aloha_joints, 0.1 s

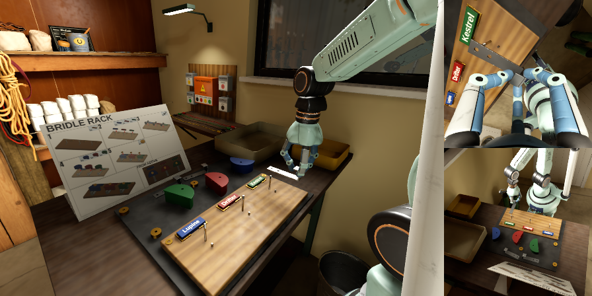R joints 18 -17 130 4 56 145, 262 -80 141, 0 0 -100, -96 -27 1, 22, tips 0 -18 145, 18 9 146, -18 9 146. Torso joints 132. Base. Camera -48 410 446, 75 -52 -41, -56 -83 0
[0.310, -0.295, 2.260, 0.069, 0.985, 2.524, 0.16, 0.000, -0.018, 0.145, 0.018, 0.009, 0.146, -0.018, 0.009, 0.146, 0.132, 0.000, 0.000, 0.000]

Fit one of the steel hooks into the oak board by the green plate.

[0.293, -0.271, 2.267, 0.042, 0.966, 2.563, 0.05, 0.000, -0.013, 0.143, 0.007, 0.006, 0.142, -0.007, 0.005, 0.141, 0.132, 0.000, 0.000, 0.000]
